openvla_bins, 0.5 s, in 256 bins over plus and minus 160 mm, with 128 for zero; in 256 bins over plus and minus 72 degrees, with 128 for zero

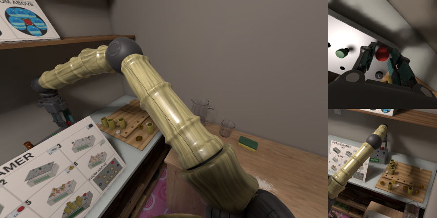R -572 75 697, -1 83 56, 12 -55 82, 43. Base. Camera 571, 0 -83 -56

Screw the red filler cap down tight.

128 128 129 128 46 73 97 128 128 128
